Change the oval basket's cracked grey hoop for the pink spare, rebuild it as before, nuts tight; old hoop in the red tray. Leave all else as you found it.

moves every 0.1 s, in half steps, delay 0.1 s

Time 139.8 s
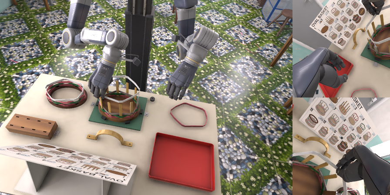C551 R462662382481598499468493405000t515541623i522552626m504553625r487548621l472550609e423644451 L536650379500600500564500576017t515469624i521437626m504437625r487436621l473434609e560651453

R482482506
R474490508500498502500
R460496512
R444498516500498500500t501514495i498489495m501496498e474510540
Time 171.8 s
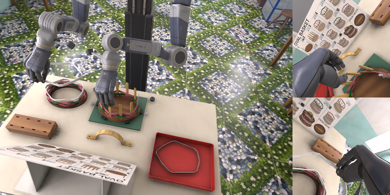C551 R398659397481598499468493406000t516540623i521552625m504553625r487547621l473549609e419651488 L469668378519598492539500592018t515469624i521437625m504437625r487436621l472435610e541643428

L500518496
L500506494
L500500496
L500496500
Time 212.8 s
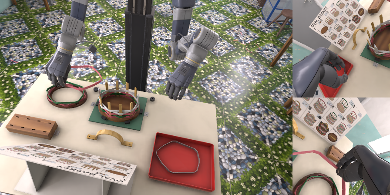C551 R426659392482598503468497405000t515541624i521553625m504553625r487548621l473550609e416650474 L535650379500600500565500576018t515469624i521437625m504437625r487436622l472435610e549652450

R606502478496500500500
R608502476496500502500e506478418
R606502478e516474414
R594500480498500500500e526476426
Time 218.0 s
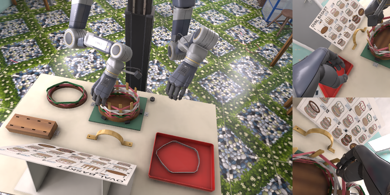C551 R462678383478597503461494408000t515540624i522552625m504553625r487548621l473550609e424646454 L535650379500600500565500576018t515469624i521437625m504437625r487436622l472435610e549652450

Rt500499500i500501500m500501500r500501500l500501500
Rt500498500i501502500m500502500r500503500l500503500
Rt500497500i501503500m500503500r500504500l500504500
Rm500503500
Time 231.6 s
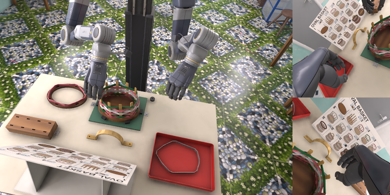C551 R454661383483599495493494400017t515531624i521563625m504563625r488563621l473566609e417647464 L535650379500600500565500576018t515469624i521437625m504437625r487436622l472435610e549652450

R396500532504514500500e500518566
R398500530504514500500e508516562
R398500530504514500500e512512554
R396500530504514502500e514510546
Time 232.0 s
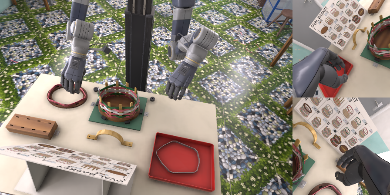C551 R431661389484599500483497402017t515531624i521563625m504563625r488563621l473566609e419651478 L535650379500600500565500576018t515469624i521437625m504437625r487436622l472435610e549652450

R396500532504514502500e514508536
R398500530504518500500e508504526
R398504530504520500500e504500520
R404524528504516502500e518504524
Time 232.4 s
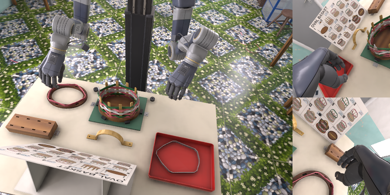C551 R408661396484599504470500404017t515531624i521563625m504563625r488563621l473566609e421652484 L535650379500600500565500576018t515469624i521437625m504437625r487436622l472435610e549652450

R416546526502510502500e534508526
R444556518
R468560512
R486560506
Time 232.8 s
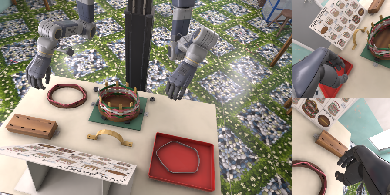C551 R395673400484599506466500406017t515531624i521563625m504563625r488563621l473566609e431654489 L535650379500600500565500576018t515469624i521437625m504437625r487436622l472435610e549652450

R496560504
R500564502
R502564502
R502542502
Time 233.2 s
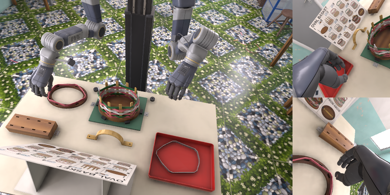C551 R394687400484598506466500406017t515531624i521563625m504563625r488563621l473566609e442654490 L535650379500600500565500576018t515469624i521437625m504437625r487436622l472435610e549652450

hold
hold
hold
hold
R498518502
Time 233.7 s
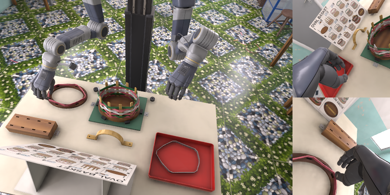C551 R395689400484598506466500406017t515531624i521563625m504563625r488563621l473566609e443654490 L535650379500600500565500576018t515469624i521437625m504437625r487436622l472435610e549652450

R498536502
R500536502
R502526502
R500522502
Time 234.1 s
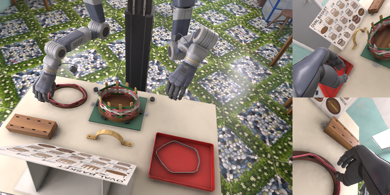C551 R394695400484598506466500406017t515531624i521563625m504563625r488563621l473566609e446654490 L535650379500600500565500576018t515469624i521437625m504437625r487436622l472435610e549652450

R500520502500502500500
R500512504
hold
hold
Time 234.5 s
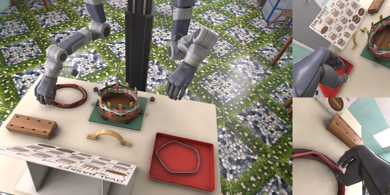C551 R394699400484598507465501406017t515531624i521563625m504563625r488563621l473566609e447654490 L535650379500600500565500576018t515469624i521437625m504437625r487436622l472435610e549652450

Rt500503500i500495500m500496500r500496500l500495500
Rt500504500
Ri500494500m500495500r500495500l500494500
Rt500503500i500494499m500495500r500495500l500494500
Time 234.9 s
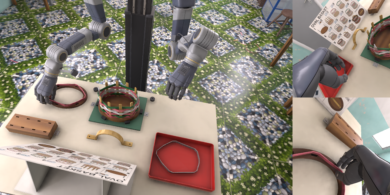C551 R394698400484598506465500406010t515534624i521558626m504559625r488559621l473561609e447654490 L535650379500600500565500576018t515469624i521437625m504437625r487436622l472435610e549652450

Rt500503500i500494499m500495500r500495500l500494500
Rt500503500i500494500m500495500r500495500l500494500
Rt500503500i500501500m500495500r500495500
Rt500503500m500496500
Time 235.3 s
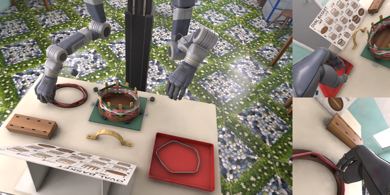C551 R394698400484598506465500406001t515537624i521553626m504553625r488553622l472554610e447654490 L535650379500600500565500576018t515469624i521437625m504437625r487436622l472435610e549652450

Rt500504501
Rt501505498i500495499m500499499r500495500l500495500
Rt501511496i499491498m500498498
Rt502515493i499488497m500496497
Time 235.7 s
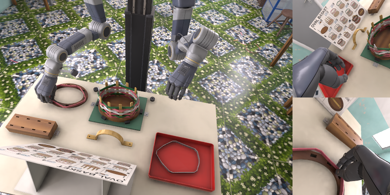C551 R394698400484598506465500406000t515539624i521553625m504552625r488548622l472550610e447654490 L535650379500600500565500576018t515469624i521437625m504437625r487436622l472435610e549652450

R500496502i499490497
R500478502m501495498
R500454500i500490496
R500428502
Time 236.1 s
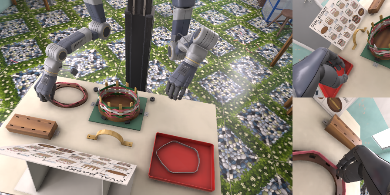C551 R394694400484598506465500406000t515540623i521552626m504552625r488547622l472548610e445654490 L535650379500600500565500576018t515469624i521437625m504437625r487436622l472435610e549652450

R500410502
R502404500
R506406500e414494494
R522408496
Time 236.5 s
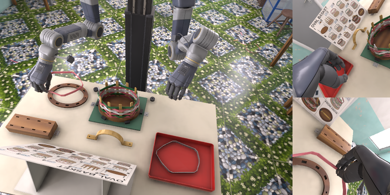C551 R395674400484598506466500406000t515539624i522551625m505552625r488547622l472548610e432654489 L535650379500600500565500576018t515469624i521437625m504437625r487436622l472435610e549652450

R542414492
R570436484498498500500
R588462480
R600484478498498500500
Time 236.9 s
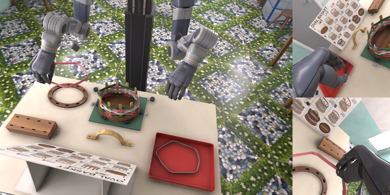C551 R408660396483598505466499406000t515539624i522551625m505552625r488547622l472548610e420652483 L535650379500600500565500576018t515469624i521437625m504437625r487436622l472435610e549652450

R602496476496498502500e484494464
R602502478
R600502478498500500500
R600502476498500500500
